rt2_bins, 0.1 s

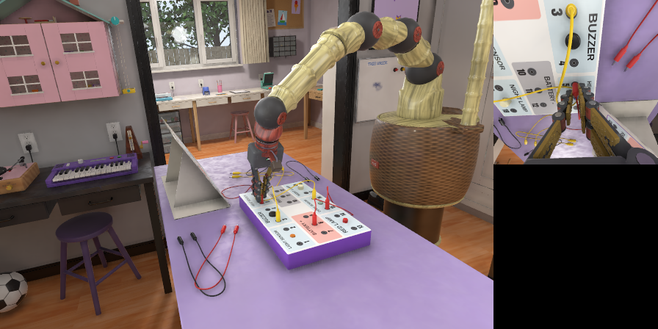R 739 311 83, 9 -31 -95, 97 24 1, 10. Base. Camera 848 1167 490, -8 -94 -34, -99 11 -6

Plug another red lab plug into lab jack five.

0 129 129 129 128 128 128 245 128 128 128
